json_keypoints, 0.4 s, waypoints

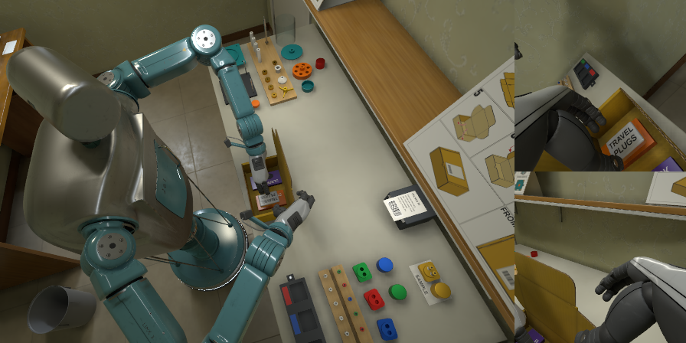R 472 -161 267, -4 62 -78, 97 20 11, 58, tips 15 10 125, 21 83 126, 4 82 125. L 408 -17 122, 4 0 -100, -2 100 0, 47, tips 15 -15 125, 21 -78 126, 4 -76 126. Base. Camera 419 -429 993, -2 47 -88, 97 -20 -13
{"right": {"points": [476.9, -236.0, 360.6, 433.7, -169.1, 262.8, 509.4, -153.3, 271.0], "thumb": [15.3, 10.0, 124.6], "index": [21.0, 83.1, 125.6], "middle": [4.0, 82.5, 125.3]}, "left": {"points": [403.4, -17.9, 241.9, 407.0, 16.1, 122.1, 408.4, -50.9, 121.9], "thumb": [14.9, -15.1, 124.7], "index": [20.6, -78.1, 125.8], "middle": [4.1, -76.3, 125.6]}, "base": [0.0, 0.0, 0.000]}

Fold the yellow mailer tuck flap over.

{"right": {"points": [496.1, -214.1, 366.8, 468.1, -117.5, 296.2, 521.0, -116.6, 296.2], "thumb": [15.3, 23.0, 124.6], "index": [21.0, 70.8, 125.6], "middle": [4.0, 70.7, 125.3]}, "left": {"points": [378.7, 64.1, 233.2, 393.9, 89.7, 114.3, 394.5, 39.9, 114.1], "thumb": [14.9, -24.5, 124.7], "index": [20.6, -67.1, 125.3], "middle": [4.1, -68.3, 125.6]}}
